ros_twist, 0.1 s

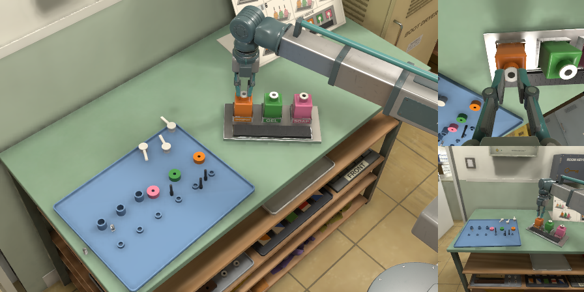R 725 194 115, -1 0 -100, -71 -70 1, 18. Base. Camera -8 992 1184, 46 -44 -77, -68 -73 1

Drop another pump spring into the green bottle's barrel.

twist: {linear: {x: -0.011, y: 0.116, z: 0.043}, angular: {x: 0.00, y: 0.00, z: 0.30}}
gripper: {position: 0.018}
cmd_vel: {linear: {x: 0.000, y: 0.000}, angular: {z: 0.00}}
